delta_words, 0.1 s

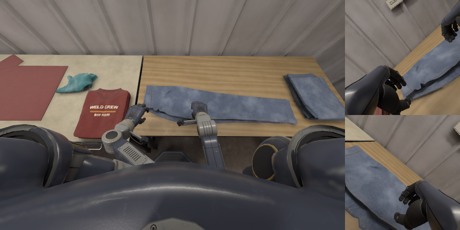R 126 610 294, 1 97 24, 2 -24 97, 29, tips 15 25 125, 21 69 126, 4 69 125, -13 70 122, -28 72 109. L -146 576 257, 12 92 37, -27 39 -88, 29, tips 15 -25 124, 21 -69 126, 4 -69 125, -13 -69 122, -27 -71 109. Base. Head 0 66. Camera 1537, 0 91 41, 100 -1 0

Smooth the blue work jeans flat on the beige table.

R right 2 tipaway 0 open 1t500500500i500500500m500500500r500499500l500500500 L right 3 up 1 tipaway 0 open 1t500500500i500500500r500500500 B496467500
